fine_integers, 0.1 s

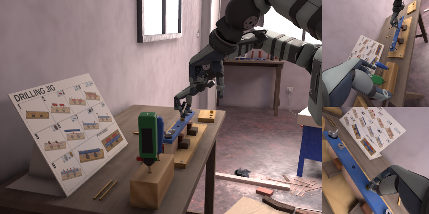R 562 -119 103, 0 16 -99, 97 25 4, 0, tips 12 34 104, 16 40 105, 5 37 60, -8 34 54. L 414 318 284, 1 0 -100, -86 51 -1, 48, tips 13 2 105, 12 -80 106, 5 -36 62, -9 -34 55. Base. Camera 303 1098 432, 27 -94 -23, -96 -27 0
56189,-11879,10308,-18484,-24016,-1946,0,1196,3410,10442,1634,4031,10481,531,3650,6030,-823,3398,5361,41383,31811,28425,-15555,27257,-103,4788,1270,212,10454,1247,-8035,10555,548,-3638,6215,-854,-3387,5528,0,0,0

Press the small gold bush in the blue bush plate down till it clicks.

56101,-11898,9376,-18475,-24010,-1879,0,1299,3861,10292,1476,3844,10384,531,3649,5742,-824,3392,5244,41418,31818,28392,-15560,27266,-85,4727,1264,150,10431,1240,-7984,10545,546,-3637,6223,-853,-3387,5537,5,9,4
